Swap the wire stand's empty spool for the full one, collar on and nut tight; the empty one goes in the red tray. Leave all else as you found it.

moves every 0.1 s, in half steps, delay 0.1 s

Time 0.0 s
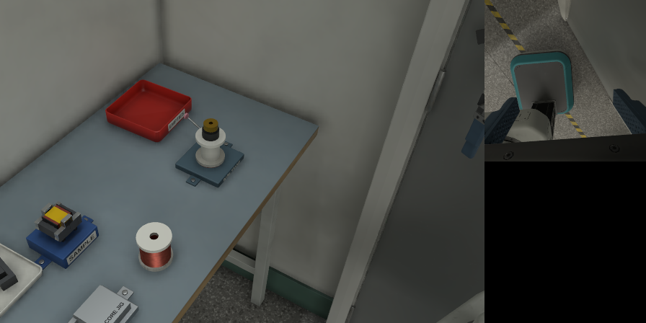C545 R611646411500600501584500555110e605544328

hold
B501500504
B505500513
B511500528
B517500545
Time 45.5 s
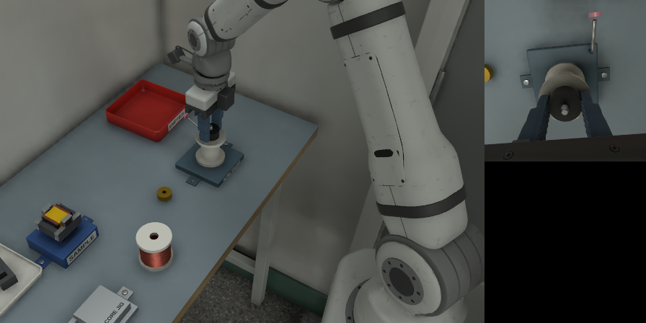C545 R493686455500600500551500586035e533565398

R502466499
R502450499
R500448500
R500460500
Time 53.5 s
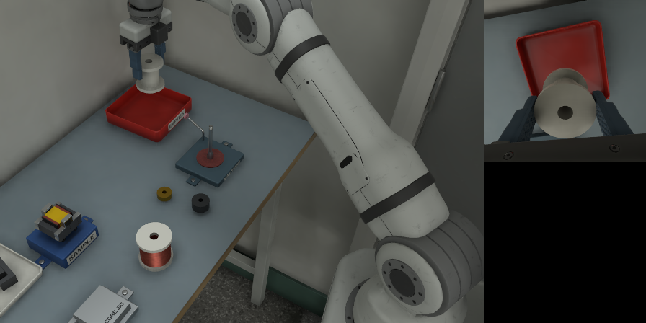C545 R457677492497600502557500582062e514599419

R498516501
hold
R502500499
hold
R500506500
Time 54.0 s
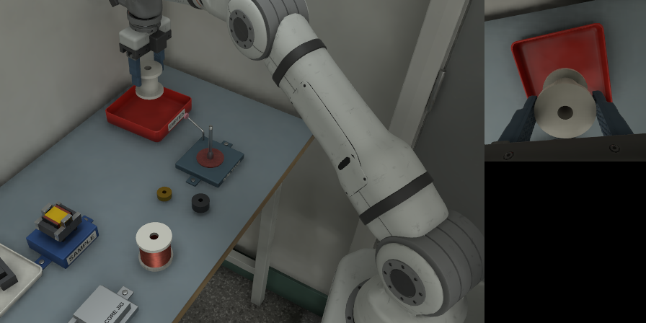C545 R457680492497600502557500582062e514600419

R500516500
R500530500
R500540500
R500548500
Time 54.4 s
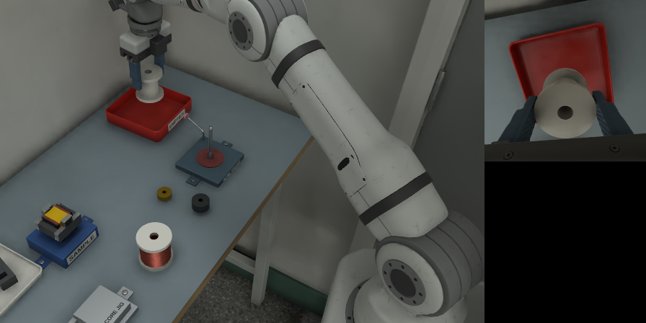C545 R457684492497600502557500582062e513602420

R500554500
R502552499
R502538499
R500522500
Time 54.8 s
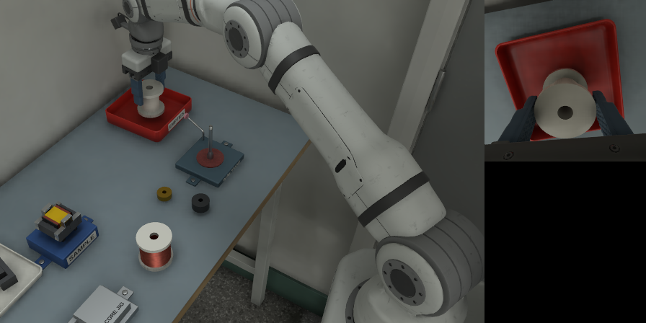C545 R457694492497600502557500582062e512606421

R500516500
R500512500
hold
hold
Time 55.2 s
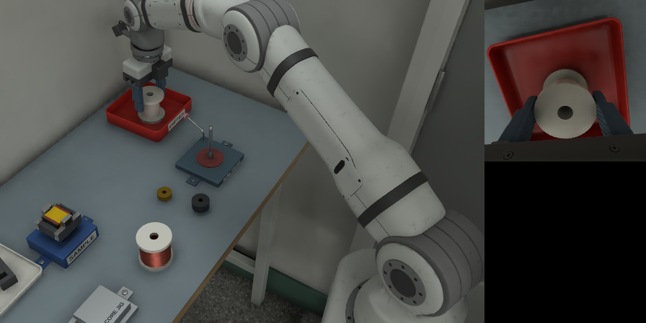C545 R457697492497600502557500582062e512607421

R500500500
hold
hold
hold
R500500500500500500520
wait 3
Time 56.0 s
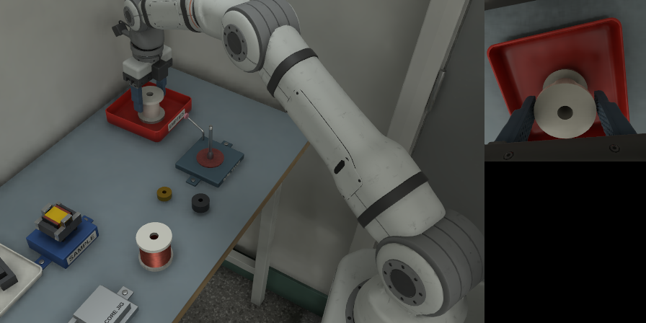C545 R456697492497600502557500582071e512607421

hold
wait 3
R502492499
R502482499
R502466499
